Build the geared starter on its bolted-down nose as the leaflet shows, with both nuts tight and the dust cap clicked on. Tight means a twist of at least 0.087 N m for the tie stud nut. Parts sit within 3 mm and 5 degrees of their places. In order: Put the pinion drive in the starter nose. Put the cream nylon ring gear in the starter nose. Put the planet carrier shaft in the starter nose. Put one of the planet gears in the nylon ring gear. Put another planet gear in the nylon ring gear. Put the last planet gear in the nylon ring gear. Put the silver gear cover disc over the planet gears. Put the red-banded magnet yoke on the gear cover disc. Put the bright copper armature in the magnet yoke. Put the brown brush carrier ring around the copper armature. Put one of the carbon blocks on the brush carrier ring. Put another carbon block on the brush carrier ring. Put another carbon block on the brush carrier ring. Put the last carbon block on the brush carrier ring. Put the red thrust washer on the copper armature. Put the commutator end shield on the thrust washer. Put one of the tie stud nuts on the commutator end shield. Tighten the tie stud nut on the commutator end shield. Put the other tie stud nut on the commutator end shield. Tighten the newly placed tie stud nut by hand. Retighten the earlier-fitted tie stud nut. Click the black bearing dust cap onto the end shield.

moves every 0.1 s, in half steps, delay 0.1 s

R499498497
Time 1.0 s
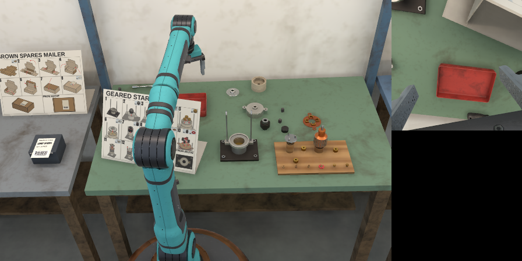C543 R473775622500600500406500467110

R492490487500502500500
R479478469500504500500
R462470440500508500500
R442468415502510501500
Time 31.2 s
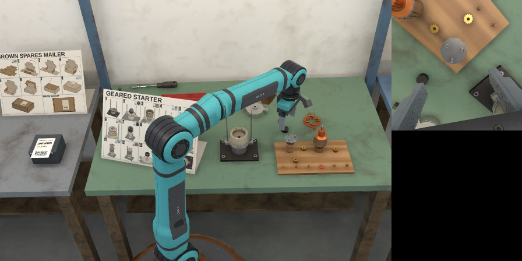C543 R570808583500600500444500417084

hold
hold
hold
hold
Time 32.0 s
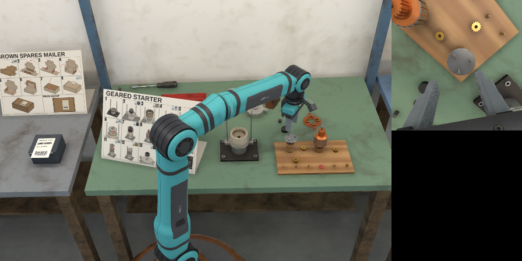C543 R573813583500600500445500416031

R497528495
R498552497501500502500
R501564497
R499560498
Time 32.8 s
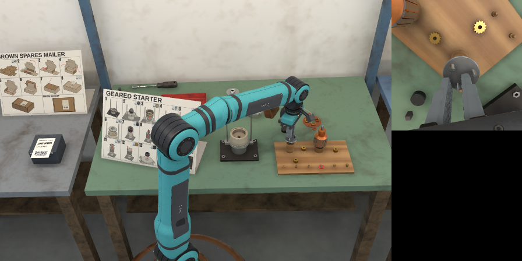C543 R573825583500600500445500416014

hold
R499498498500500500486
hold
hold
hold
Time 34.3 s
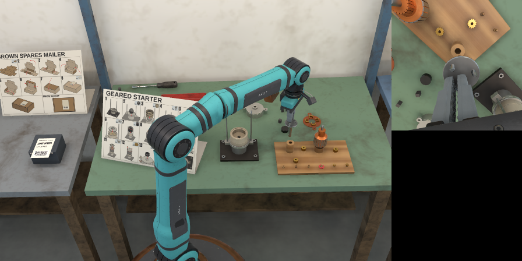C543 R571801583500600500445500416005

R422384505
R413390507
R406396506500500500500
R399402506
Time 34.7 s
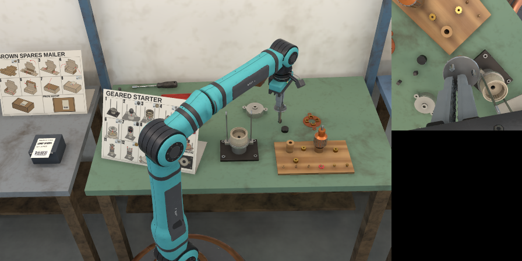C543 R558783584500600500445500416005

R393412508
R386422508
R382442510
R380468509
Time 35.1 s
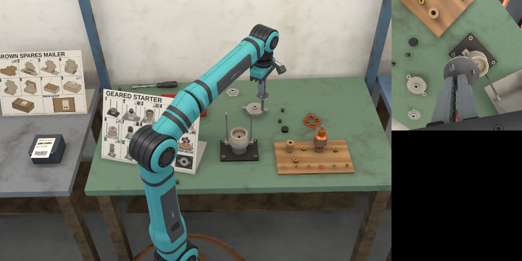C543 R541769586500600500445500416005

R393510508
R413554506
R438592504
R463616502
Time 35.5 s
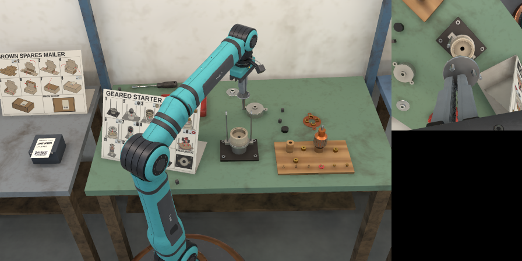C543 R523773588500600500445500416005

R483628499
R492630498
R496618498
R498598497
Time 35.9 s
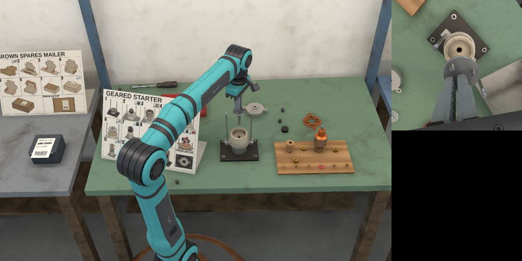C543 R521792588500600500445500416005

R498568497
R499536496
hold
hold
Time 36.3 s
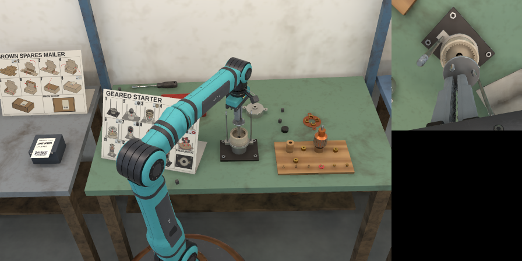C543 R521804588500600500445500416005

R499498498
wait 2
R499500498
R499504498
R499508498
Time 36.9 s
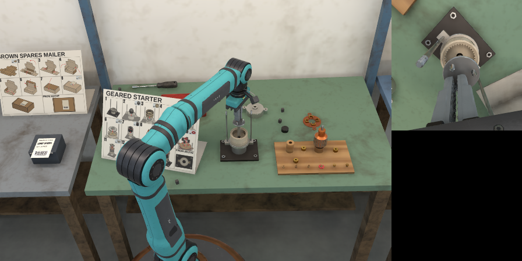C543 R521804588500600500445500416005

R501510497
R499512496
R499512496
R499512498
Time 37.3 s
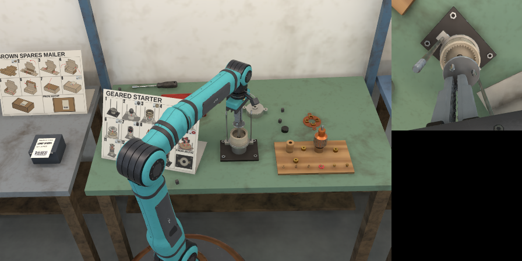C543 R521807588500600500445500416005

R499512498
R499512498
R499512498
R498512497
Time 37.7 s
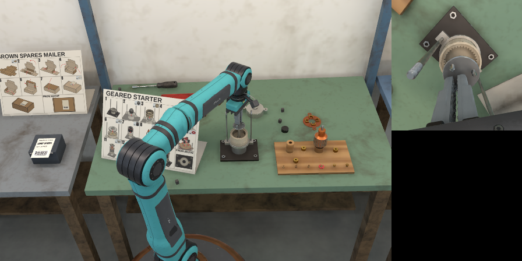C543 R521809588500600500445500416005

R498512497
R498510497
R499510498
R499512498
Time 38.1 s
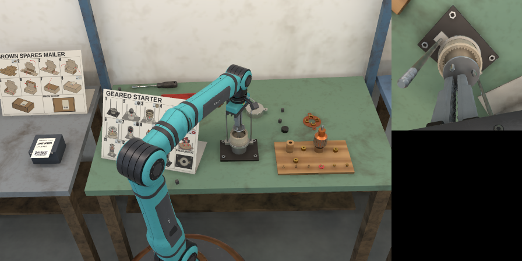C543 R521812588500600500445500416005

R499512498
R501512497
R501512497
R499512498
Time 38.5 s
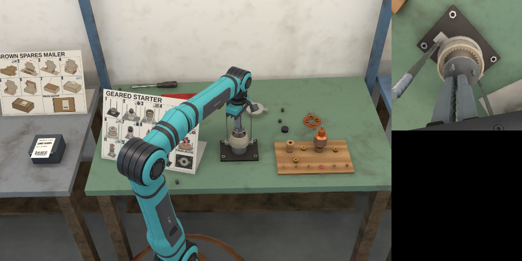C543 R521814588500600500445500416005

R499512498
R499512498
R498512497
R498512497
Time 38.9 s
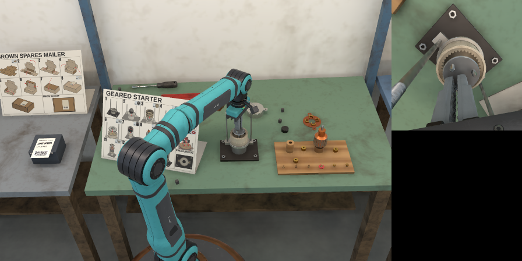C543 R521817588500600500445500416005

R498510497
R499512498
R501512497
R501512497
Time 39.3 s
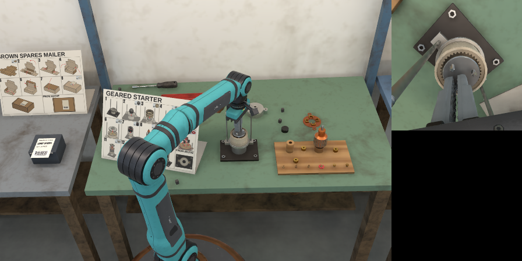C543 R521819588500600500445500416005

R499510498
R499508498
hold
hold
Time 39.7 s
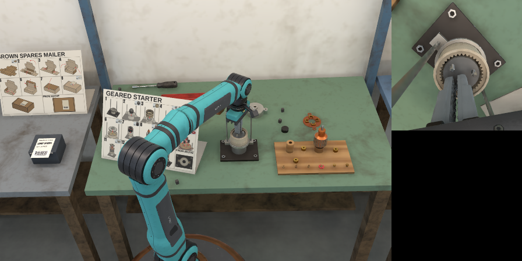C543 R521821588500600500445500416005

hold
R498496497500500500510
R498498497500500500508
hold
hold
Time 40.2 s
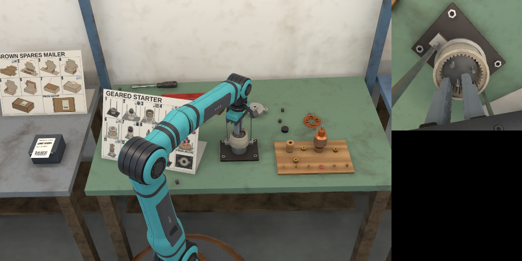C543 R521821588500600500445500416013

hold
R499478498
R501446497
R501406497
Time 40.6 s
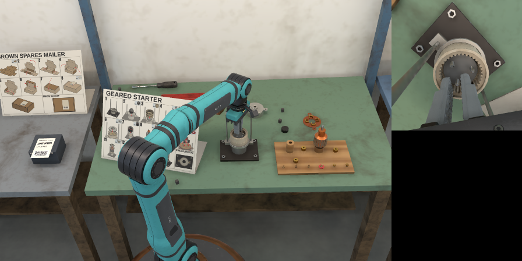C543 R521820588500600500445500416013

R501378497
R501360497500502500500
R505354497500504500500
R519364490500510500500
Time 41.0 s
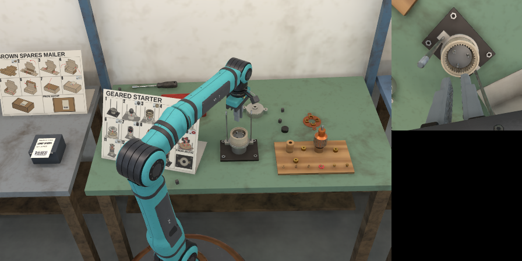C543 R521801588500600500445500417013

R538384482500518500500
R563422472500530500500
R582466463500540500500
R595510458499546498500
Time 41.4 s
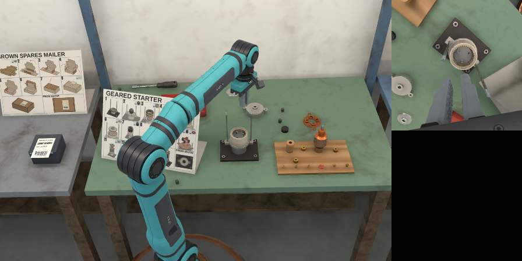C543 R530783584500600501433500425013

R603544456499548499500
R606570455499550499500
R604586455500550500500
R600596455500548500500
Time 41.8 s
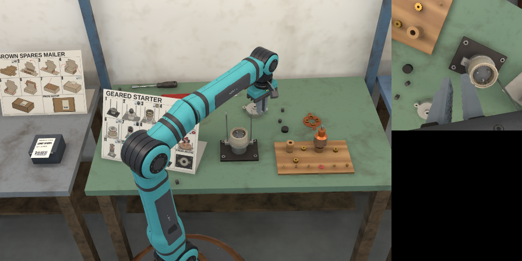C543 R545790579500600500417500444013

R598602457498546499500
R595608458498546499500
R591610460499544497500
R588614460501542498500
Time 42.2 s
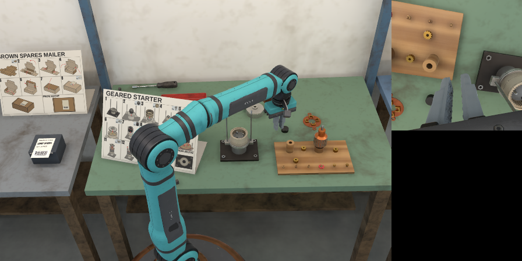C543 R561807572499600500405499468013

R583612463501540498500
R572604466500534498500
R554590473500526498500
R533564482500516498500
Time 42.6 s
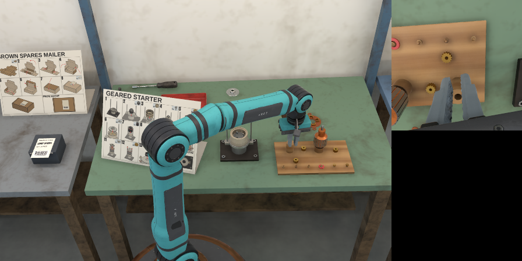C543 R574825567499600500401499489013

hold
R504514496
hold
hold
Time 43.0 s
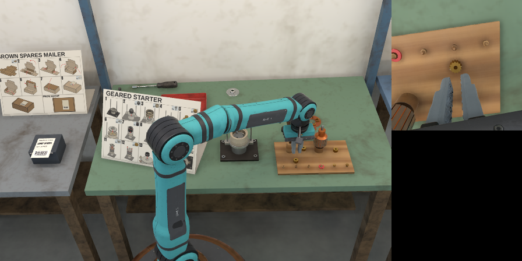C543 R577832565500600500400500494013

R500498498
R500496496500500500519
R500494494
R500494492
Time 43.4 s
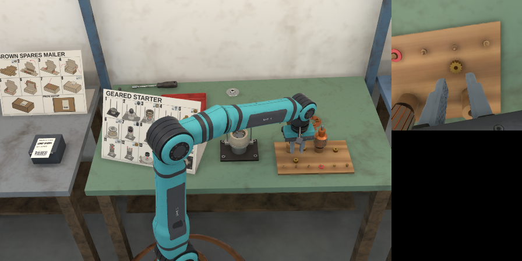C543 R577832565500600500400500494032

R501494490
R501494488
R499496488
R499504488
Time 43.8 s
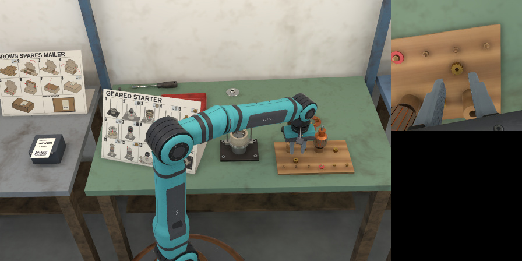C543 R577831564500600500400500494032

R499524490
R500546494
R500560498
R498560498
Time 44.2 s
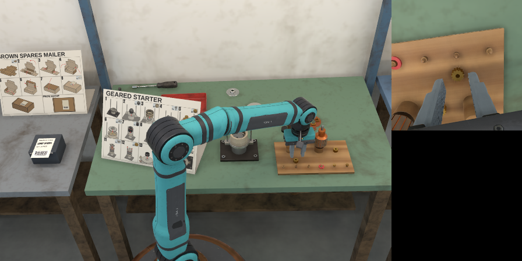C543 R577837563500600500400500494032

R498540498
hold
hold
R500500498
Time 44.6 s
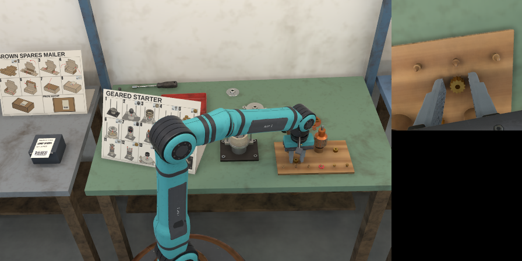C543 R577843563500600500400500494032

hold
hold
hold
R498498498500500500468
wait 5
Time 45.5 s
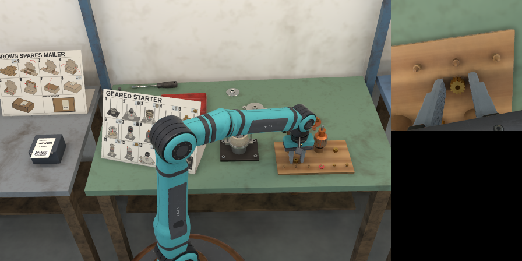C543 R577843563500600500400500494032

hold
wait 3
R500490498
R500464498
R498432498
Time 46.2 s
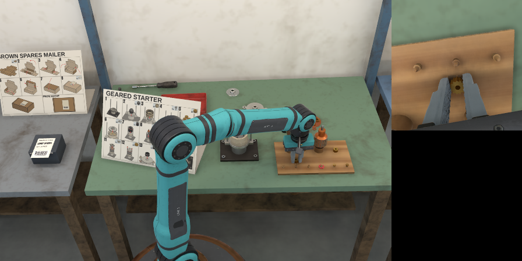C543 R577842563500600500400500494018

R492398500500498500500
R484378503500494500500
R469370512500484500500
R453374519500476500500
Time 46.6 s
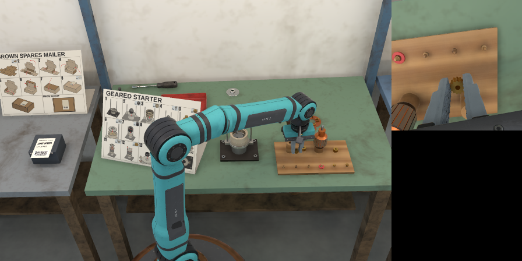C543 R575824564500600500400500491018

R435380526500468500500
R423386532500462500500
R416396535500456502500
R413404537500454502500
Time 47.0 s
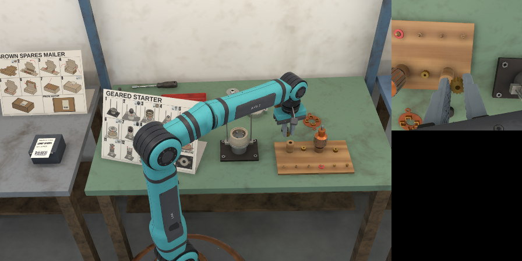C543 R566807568501600500404501474018

R411414537499452502500
R408420537502452501500
R409430539502452501500
R408438538502452501500
